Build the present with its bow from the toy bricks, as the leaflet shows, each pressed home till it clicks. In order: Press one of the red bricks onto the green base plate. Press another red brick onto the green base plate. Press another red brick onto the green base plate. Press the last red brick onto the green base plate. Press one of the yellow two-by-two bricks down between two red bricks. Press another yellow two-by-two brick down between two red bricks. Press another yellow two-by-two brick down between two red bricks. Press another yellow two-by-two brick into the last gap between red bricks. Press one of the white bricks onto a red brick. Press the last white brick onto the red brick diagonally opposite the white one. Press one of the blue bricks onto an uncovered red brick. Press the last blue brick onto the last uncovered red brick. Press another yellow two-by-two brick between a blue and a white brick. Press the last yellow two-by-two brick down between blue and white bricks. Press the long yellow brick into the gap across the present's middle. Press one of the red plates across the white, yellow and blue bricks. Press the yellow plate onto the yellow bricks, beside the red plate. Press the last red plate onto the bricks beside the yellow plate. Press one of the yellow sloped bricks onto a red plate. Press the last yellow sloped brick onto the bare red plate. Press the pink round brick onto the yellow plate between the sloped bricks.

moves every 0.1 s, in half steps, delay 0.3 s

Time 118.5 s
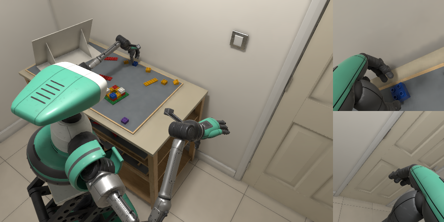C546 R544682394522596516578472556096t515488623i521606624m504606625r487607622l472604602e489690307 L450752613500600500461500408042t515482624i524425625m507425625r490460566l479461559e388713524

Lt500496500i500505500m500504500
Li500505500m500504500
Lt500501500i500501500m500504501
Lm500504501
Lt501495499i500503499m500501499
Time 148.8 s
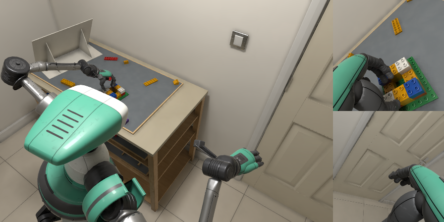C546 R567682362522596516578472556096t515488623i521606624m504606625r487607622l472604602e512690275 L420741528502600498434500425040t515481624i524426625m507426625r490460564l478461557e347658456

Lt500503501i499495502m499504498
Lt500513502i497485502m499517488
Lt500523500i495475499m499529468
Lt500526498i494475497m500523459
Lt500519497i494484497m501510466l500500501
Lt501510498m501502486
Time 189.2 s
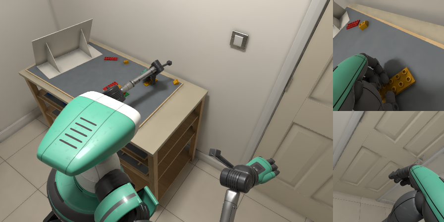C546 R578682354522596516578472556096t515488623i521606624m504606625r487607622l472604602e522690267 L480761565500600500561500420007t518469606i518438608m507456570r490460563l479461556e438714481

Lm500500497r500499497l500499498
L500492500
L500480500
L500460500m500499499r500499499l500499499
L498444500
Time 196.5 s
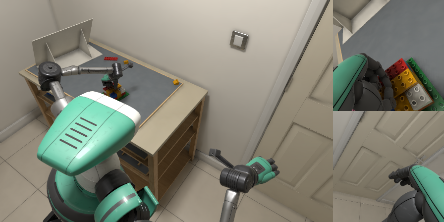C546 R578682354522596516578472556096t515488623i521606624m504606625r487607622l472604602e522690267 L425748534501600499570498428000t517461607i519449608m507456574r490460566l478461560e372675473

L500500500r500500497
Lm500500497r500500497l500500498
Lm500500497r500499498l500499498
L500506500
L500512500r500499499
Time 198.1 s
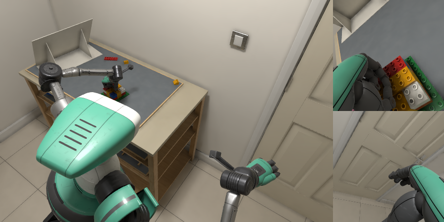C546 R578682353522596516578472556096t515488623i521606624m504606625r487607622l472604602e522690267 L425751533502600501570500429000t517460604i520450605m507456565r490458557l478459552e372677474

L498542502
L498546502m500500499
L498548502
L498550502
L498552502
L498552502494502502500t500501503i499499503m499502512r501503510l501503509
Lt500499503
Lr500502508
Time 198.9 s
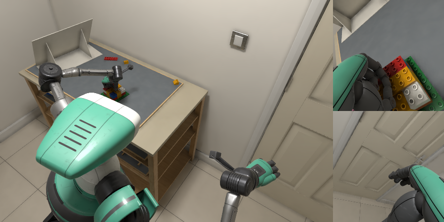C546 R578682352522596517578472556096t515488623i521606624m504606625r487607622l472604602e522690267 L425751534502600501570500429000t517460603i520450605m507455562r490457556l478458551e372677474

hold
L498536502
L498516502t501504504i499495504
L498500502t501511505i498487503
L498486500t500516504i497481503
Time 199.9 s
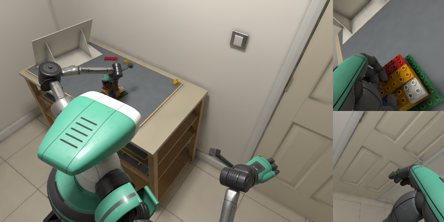C546 R578682354523596516578472556096t515488623i521606624m504606625r487607622l472604602e522690267 L425747534501600499569499428020t517477608i517428608m506457574r490460566l479461560e372675473

L500494500i501505500
Lt500498500i501505500
Li500505500
Lt500499500i500505500
Lt500498500i500505500
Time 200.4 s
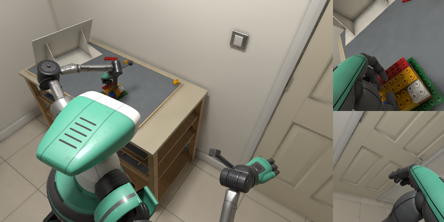C546 R578682354522596516578472556096t515488623i521606624m504606625r487607622l472604602e522690267 L425744534501600499569499428011t517471606i517433608m506457574r490460566l479461560e372673472

Lt500497500i501505500
Lt500497500i501505500
Lt500497500i500505500
L500502500t500497500i500505500
Lt500497500i500505500
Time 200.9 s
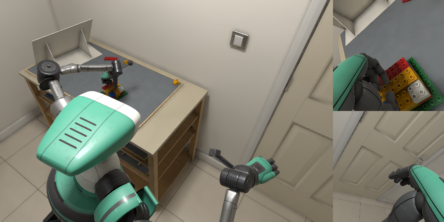C546 R578682354523596516578472556096t515488623i521606624m504606625r487607622l472604602e522690267 L425744534501600499569499428006t517469607i518440608m506457574r490460566l479461560e372673472

Lt501497499i501506499
Lt501497499
Lt500497500
L498502500t500497500
L496506504t500496500
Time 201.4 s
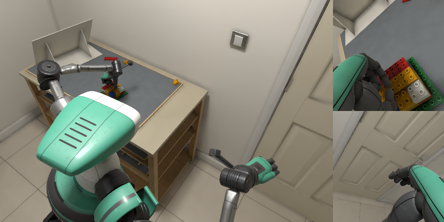C546 R578682354522596516578472556096t515488623i521606624m504606625r487607622l472604602e522690267 L425744534501600499569499428000t518464606i519447608m506457574r490460566l479461560e372673472

L492512508t500496500
L489520513t500495500
L487522513t500499499i500503499m500499499r500500499l500500499
L490518508t500498498m500500497r500500497l500500498
L496512504i501504498l501500497
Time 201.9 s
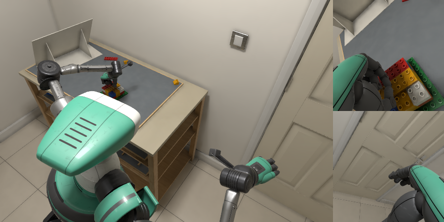C546 R578682354522596516578472556096t515488623i521606624m504606625r487607622l472604602e522690267 L424746535501600499569499428000t518460607i519448608m506457574r490460566l479461560e372673472

L498512500m500500497r500500497
L500512500m500500497r500499498l500499498
L500514500i500502499r500499498
L500518500m500500499l500499499
L500522500t501498499i500501500
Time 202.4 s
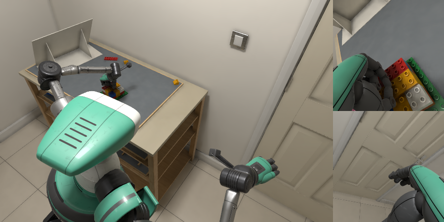C546 R578682354522596516578472556096t515488623i521606624m504606625r487607622l472604602e522690267 L422750536501600499570499428000t517460606i520449607m506457570r490460563l479461557e372674473

L500526498m500499499
L502530498
L502532498t501495498i501504499
Lt501490496i501509497r500499499l500500499
L502532500t502487494i502512495m500500498r500499498l500499498
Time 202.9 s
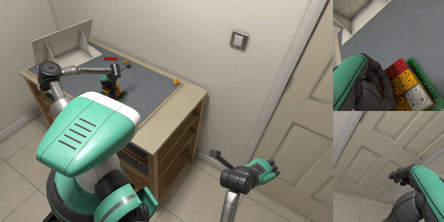C546 R578682353522596516578472556096t515488623i521606624m504606625r487607622l472604602e522690267 L422750537501600500570500428000t518461605i520449606m506456568r490459561l479460555e372675473

Lt502487494m500500497r500500497
Lr500499497l500499498
L502528498m500500497l500499498
L502516498m500499498r500499498
L502504498i502511495l500500499
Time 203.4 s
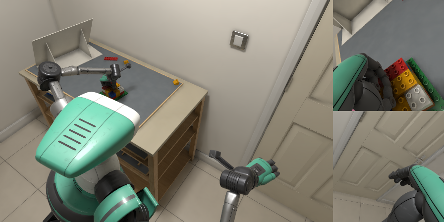C546 R578682353522596516578472556096t515488623i521606624m504606625r487607622l472604602e522690267 L422751537501600501570500428000t518460604i520449605m506456566r490459559l478459553e372675473

L502494498t501495498i501503498m500500502r500501502l501501502
L502486498t500507501i499490501m500501504r500501504l500501503
L502480498t500513500i498483501m500500506r500502508l501503505
L500476500i498485502m500501508l501502505
L502470500t499509501i498492501m500501507r500501504
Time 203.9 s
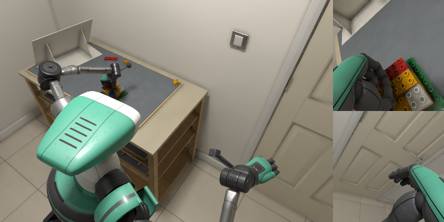C546 R578682354522596516578472556096t515488623i521606624m504606625r487607622l472604602e522690267 L422749537501600499570499428000t518460605i520447606m506456566r490459559l478459554e372674472

L508462504500504500500r500500502l500500502
L524460509500510500500t500502501l500500502
L541466518500518500500t500499500i500501499l500500501
L563480525500526500500t501496499i501504499m500500499r500500499l500500499
L575492531500530500500t500499500i500501500m500499500r499500500l501500500
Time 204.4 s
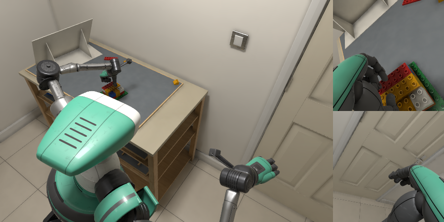C546 R578682354523596516578472556096t515488623i521606624m504606625r487607622l472604602e522690267 L424742537501600499568499427014t517474606i517432608m506457574r490460566l479461559e371672472

L567500531500528500500l500500501e531652533
L557506528500526500500m500500501r500500501l500500501e543648522
L561504525502526500500e559610517
L575500529502530500500e571574517
L587502532502534500500
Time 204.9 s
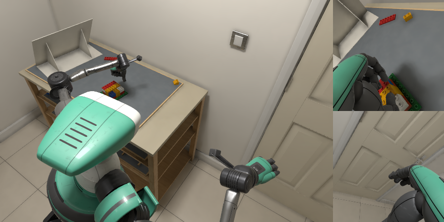C546 R578682354522596516578473556096t515488623i521606624m504606625r487607622l472604602e522690267 L441738545501600498547498412013t517473606i517434608m506456574r490460566l479461560e379701480

L594500538502538500500
L592502538502538500500
L586504536504536500500
L580508533504534500500
L563522527502528500500
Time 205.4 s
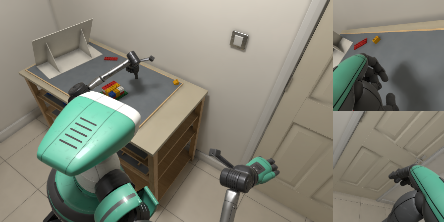C546 R578682354523596516578472556096t515488623i521606624m504606625r487607622l472604602e522690267 L463738554500600498518498402013t517473606i517434608m506457575r490460566l479461560e400715484

L547536520502520498500
L527544513502512498500
L510546508
L502536502
L500524500
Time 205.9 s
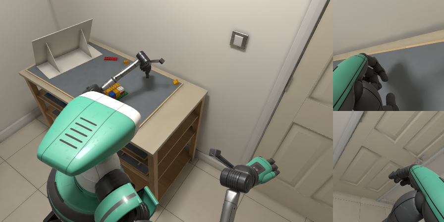C546 R578682354522596516578472556096t515488623i521606624m504606625r487607622l472604602e522690267 L478744560499600500496499400013t517473606i517434608m506457575r490460566l479461560e412717484

hold
hold
hold
hold
hold
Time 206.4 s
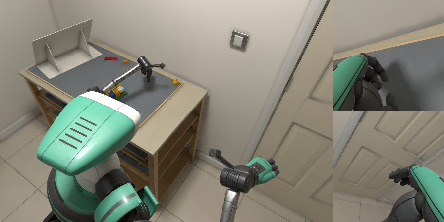C546 R578682354522596516578472556096t515488623i521606624m504606625r487607622l472604602e522690267 L479750560500600500495500400013t517473606i517434608m506457575r490460566l479461560e412719483

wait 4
B499504500
B498511500
B496518500
L494502504 B495525500
B493532500
B492538500
B491543500
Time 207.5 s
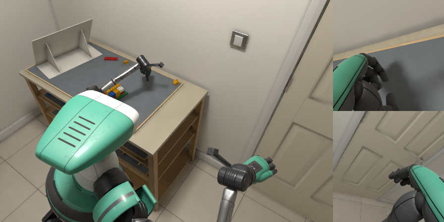C546 R574682357522596516578473556096t515488623i521606624m504606625r487607622l472604602e517690272 L475750564500600500496500400013t517473606i517434608m506457575r490460566l479461560e406719488

B491548500
B490552500
B489554500
B488557500
B488558500
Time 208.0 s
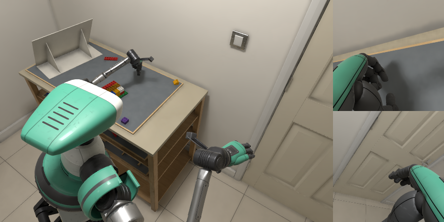C546 R557682373522596516578472556096t515488623i521606624m504606625r487607622l472604602e500690288 L458750579500600500496500400013t517473606i517434608m506457575r490460566l479461560e389719505

B488559500
B488558501
B488557501
B489554500
B490551500
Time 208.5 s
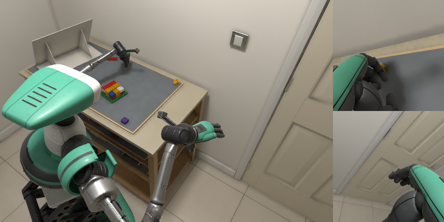C546 R534682394522596516578472556096t515488623i521606624m504606625r487607622l472604602e477690310 L435750601500600500496500400013t517473606i517434608m506457575r490460566l479461560e366719526

B490547500
B491542500
B493537500
B494531500
B495524500
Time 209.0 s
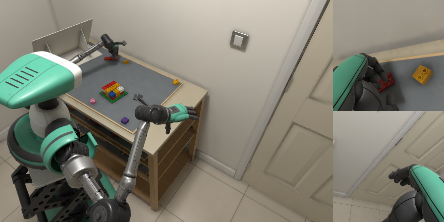C546 R514682414523596516578472556096t515488623i521606624m504606625r487607622l472604602e457690328 L414750620500600500496500400013t517473606i517434608m506457575r490460566l479461560e346719544

B496517500
B498510500
hold
hold
hold
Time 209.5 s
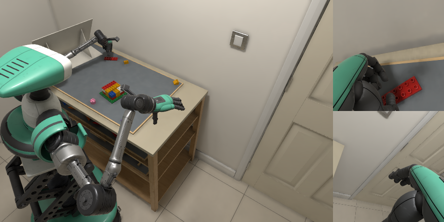C546 R504682423523596516578472556096t515488623i521606624m504606625r487607622l472604602e449690336 L405750629500600500496500400013t517473606i517434608m506457575r490460566l479461560e338719552

hold
hold
L498514498
L498528496
L498542494
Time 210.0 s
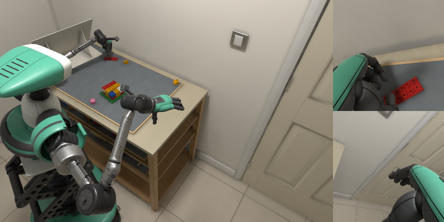C546 R504682423522596516578472556096t515488623i521606624m504606625r487607622l472604602e449690336 L404750629500600500496500400013t517473606i517434608m506457575r490460566l479461560e338719552

L498546496
L500540498
L500526500
L500512500
hold
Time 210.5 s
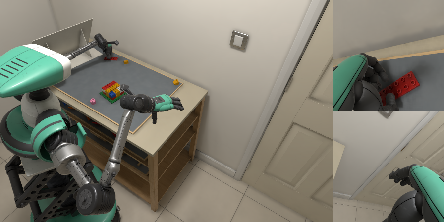C546 R504682423522596516578472556096t515488623i521606624m504606625r487607622l472604602e449690336 L404758628500600500496500400013t517473606i517434608m506457575r490460566l479461560e336722551

hold
Lt500497500i500503500
L500500500t501495500i501505500
Li501505500
Lt500497500i500505500
Lt500501499i500502499m500500499r500500499
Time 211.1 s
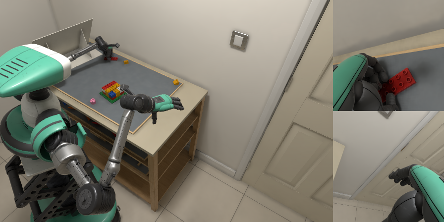C546 R504682423522596516578472556096t515488623i521606624m504606625r487607622l472604602e449690336 L404761629500600500496500400012t517472607i517434608m506457575r490460566l479461560e336723551

Lt501497497i501505497m500500497r500500498l500500498
Lt501493496i502508496m500500497r500500497l501500497
Lt501491496m500500497r500500497
Lt500490496i501510496m500500497r500500497l501499497
Li501510495m500500497r500500497
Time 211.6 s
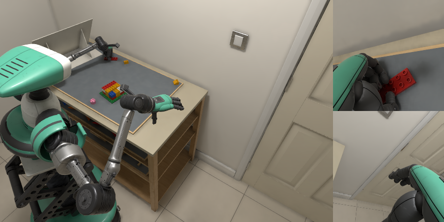C546 R504682423522596516578472556096t515488623i521606624m504606625r487607622l472604602e449690336 L404761629500600500496500400008t518470606i518438608m506457573r490460565l479461559e336723551

Lt500492496i501509496m500500497r500500497l500500498
Li502509496m500500497r500500497l500500498
Lm500500497l500500498
Lm500500497r500499497l500499498
L500494500t500491496m500500497l500499498
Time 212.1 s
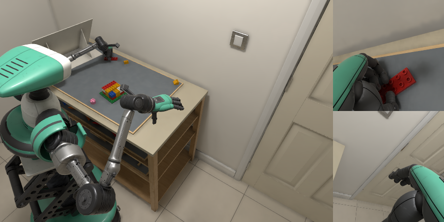C546 R504682423522596516578472556096t515488623i521606624m504606625r487607622l472604602e449690336 L404761628500600500496500400007t518470607i518438608m506457568r490460561l479460555e336723551

L500484500i501510495m500499498
L500468500r499499499l500499499
L500452498500502500500i502510495m500499499
L500434492500506502500
L499418488500510504500t500490495i502511495r500498499
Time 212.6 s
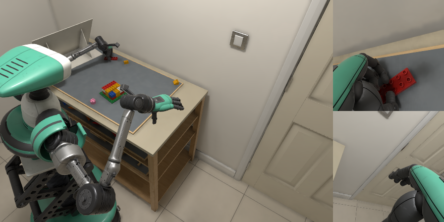C546 R504682423522596516578472556096t515488623i521606624m504606625r487607622l472604602e449690336 L404760629500600500496500400007t518469607i518438608m506456564r490459557l479459552e336723551

L499406484500516506500
L501400480498522508500
L501396476498524508500
L503396472500524508500e505462512
L504406464498528506500e500464510
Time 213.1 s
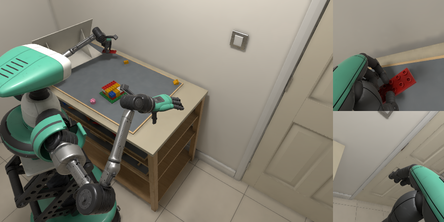C546 R504682423522596516578472556096t515488623i521606624m504606625r487607622l472604602e449690336 L404739626497600501486500401008t518469607i518438609m506455563r490457556l478458551e336716553

L508420452496534506500
L511434439492538504500
L515444429490540502500
L515450425490542502500
L517454423490544504500
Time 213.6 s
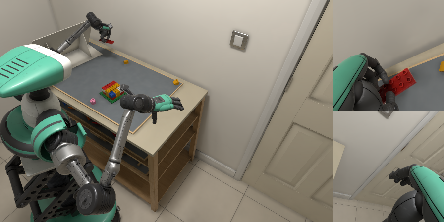C546 R504682423522596516578472556096t515488623i521606624m504606625r487607622l472604602e449690336 L405715616490600501461497408008t518469607i518438609m506455563r490457556l478458551e337708556

L518462419488546505500
L522472415488546505500e508488502
L524486411490548504500e490480502
L524500409490550504500e486482503
L524514407490552502500e492500500
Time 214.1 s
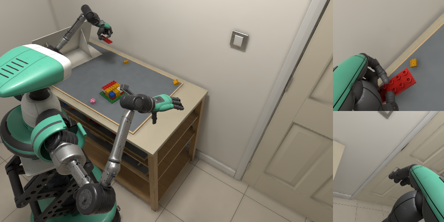C546 R504682423522596516578472556096t515488623i521606624m504606625r487607622l472604602e449690336 L409703595486599497428488431008t518469607i518438609m506455563r490457556l478458551e338706556

L526522409492554500500e494506498
L528528409492554500500e494506498
L526530411492554500500e500510498
L526544415494554498500
L527558421496554494500
